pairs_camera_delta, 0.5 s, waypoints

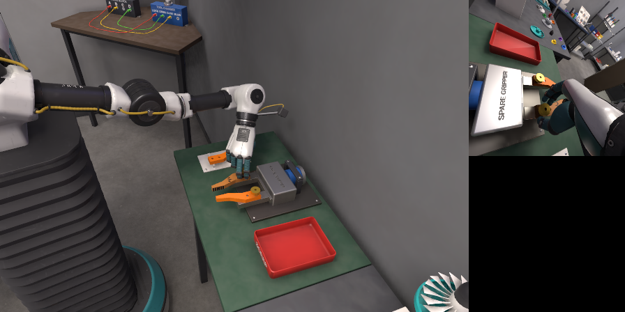R 34 42 994, -1 76 64, -24 62 -74, 33, tips 15 23 124, 24 71 125, 6 71 125, -10 40 66, -21 39 59. Base. Camera 751, 1 -76 -65

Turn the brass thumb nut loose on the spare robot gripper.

position x=+0 y=+0 z=+0 rotation rx=+0.2 ry=-2.7 rz=-2.0 grip=-25 thumb thumb_x=+0 thumb_y=+7 thumb_z=+0 index index_x=+0 index_y=-9 index_z=+0 middle middle_x=+0 middle_y=-9 middle_z=+0 ring ring_x=+0 ring_y=+0 ring_z=+0 little little_x=+0 little_y=+0 little_z=-1 | base forward=+0 left=+0 turn_left=+0.0
